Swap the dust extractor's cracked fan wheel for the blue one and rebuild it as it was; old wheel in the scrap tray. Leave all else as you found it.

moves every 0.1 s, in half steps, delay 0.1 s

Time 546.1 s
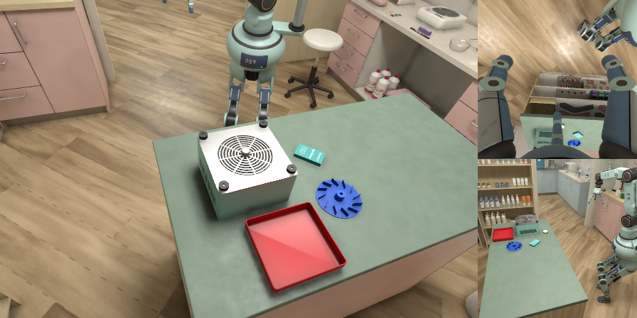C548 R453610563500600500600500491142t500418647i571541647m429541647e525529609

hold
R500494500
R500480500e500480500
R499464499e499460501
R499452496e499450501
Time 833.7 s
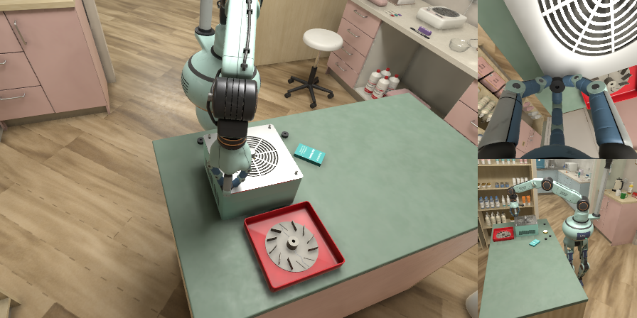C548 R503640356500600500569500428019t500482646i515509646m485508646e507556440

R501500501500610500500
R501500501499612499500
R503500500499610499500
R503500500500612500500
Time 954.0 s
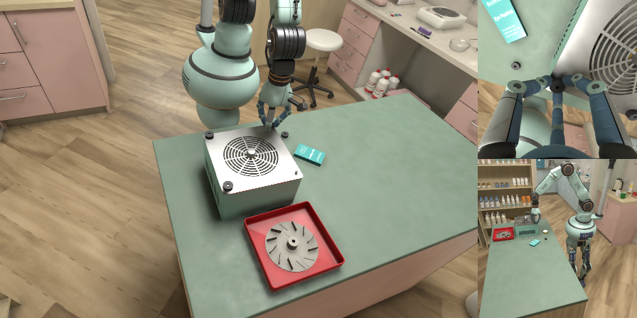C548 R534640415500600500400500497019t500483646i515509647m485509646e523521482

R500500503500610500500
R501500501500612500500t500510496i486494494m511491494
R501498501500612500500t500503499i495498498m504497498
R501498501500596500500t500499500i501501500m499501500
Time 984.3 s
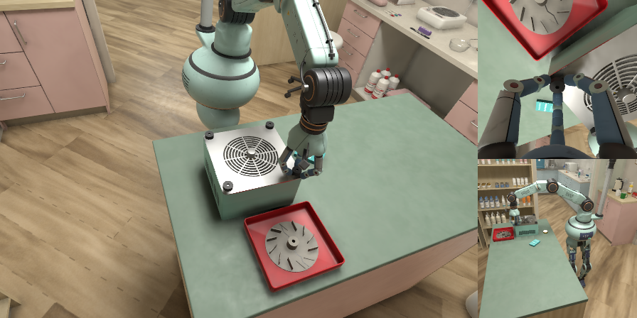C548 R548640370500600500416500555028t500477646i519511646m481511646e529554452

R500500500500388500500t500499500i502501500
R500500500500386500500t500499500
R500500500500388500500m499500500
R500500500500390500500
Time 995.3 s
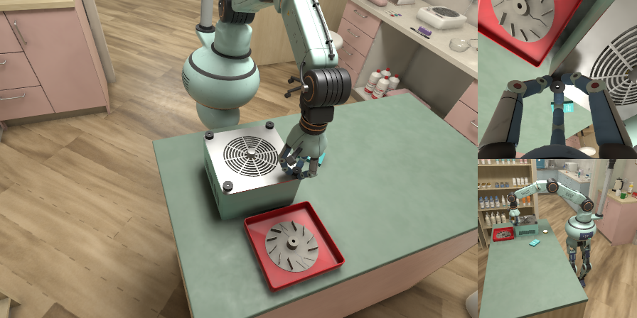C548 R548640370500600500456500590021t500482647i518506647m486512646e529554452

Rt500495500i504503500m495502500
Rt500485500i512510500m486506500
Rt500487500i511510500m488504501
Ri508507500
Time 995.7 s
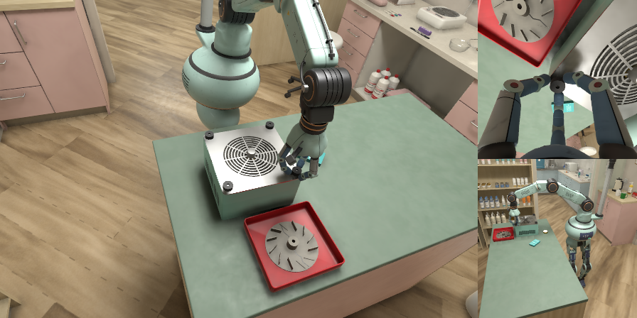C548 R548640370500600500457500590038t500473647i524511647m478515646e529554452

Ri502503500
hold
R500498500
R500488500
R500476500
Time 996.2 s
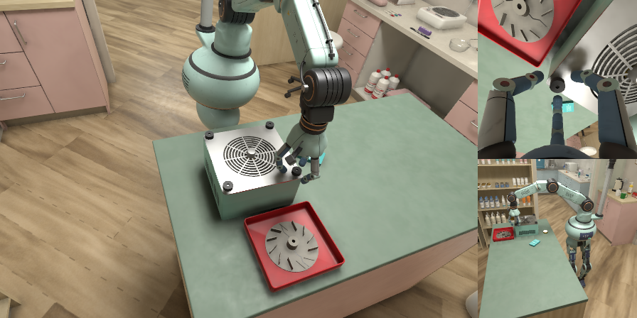C548 R548640370500600500457500590050t500467647i529516647m472517647e529554452

R500456500
R500436506
R493418525
R488412549
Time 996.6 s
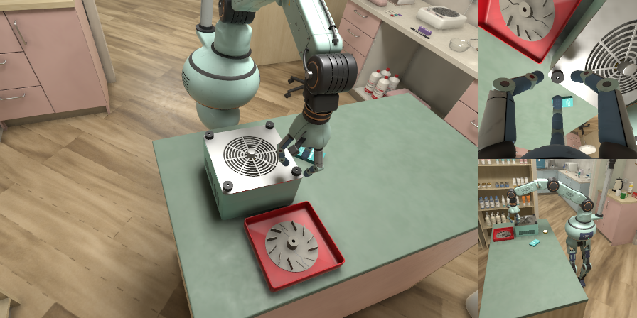C548 R548629371500600500457500590050t500467647i529516647m472517647e528547456

R480428578
R473450601
R470464612
R470468615
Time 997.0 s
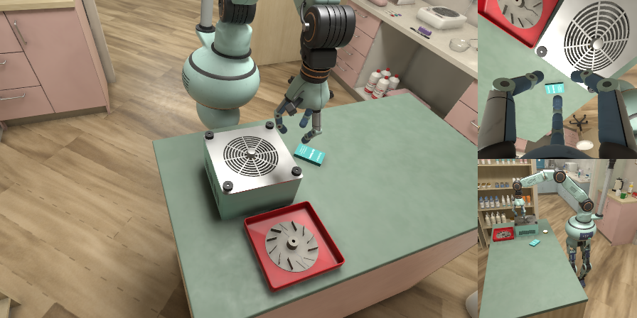C548 R543614392501600499457501590050t500467647i529516647m472517647e524526475

R471468613
R471468613
R471468613
R473470606
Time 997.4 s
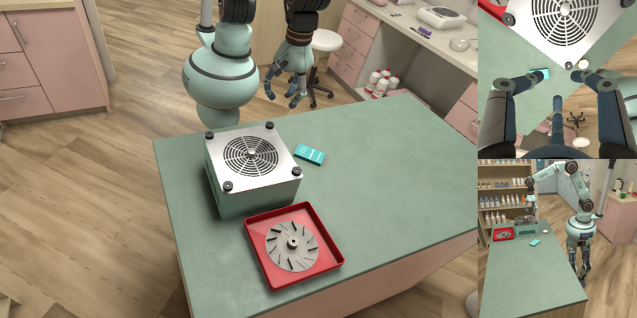C548 R537607414501600499457501590050t500467647i529516647m472517647e520512497

R478476585
R483484562
R493492531
hold
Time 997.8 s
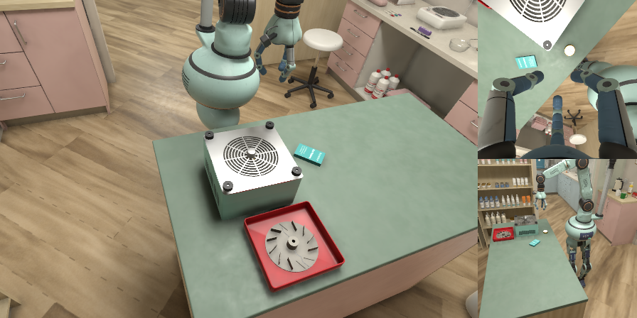C548 R533603430500600499457501590050t500467647i529516647m472517647e517508511

hold
hold
R500500500
hold
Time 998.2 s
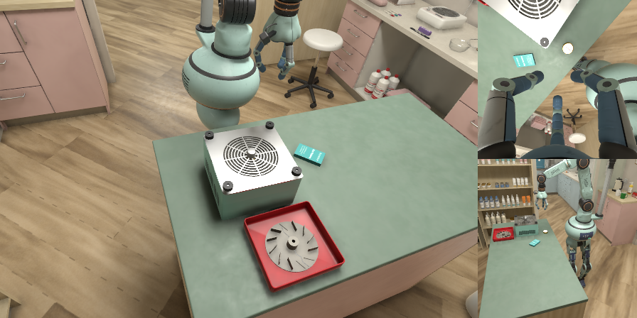C548 R533603431500600500457500590050t500467647i529516647m472517647e517508510

hold
hold
hold
hold
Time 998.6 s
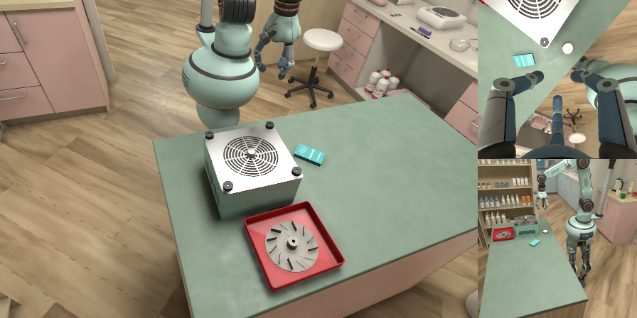C548 R533603431500600500457500590050t500467647i529516647m472517647e517508510

hold
hold
hold
hold
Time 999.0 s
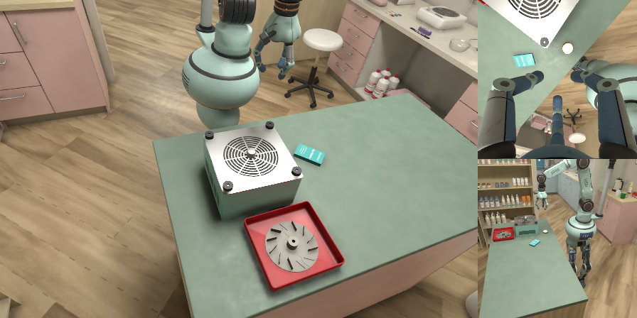C548 R533603431500600500457500590050t500467647i529516647m472517647e517508510

done
